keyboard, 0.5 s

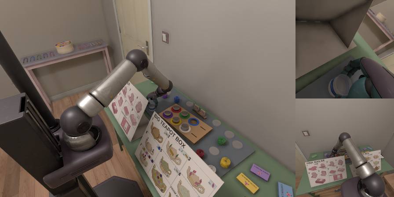R -18 769 877, 0 100 0, -82 0 58, 43, tips 15 18 124, 24 77 125, 6 75 125, -10 40 65, -21 40 58. Base. Camera 816, -4 62 78, 100 7 0

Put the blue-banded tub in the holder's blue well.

> d10 r38 s6 e3 x16 thumb 0 2 0 index -1 -3 -1 middle 0 -3 0 ring 0 0 -4 little 0 0 -3
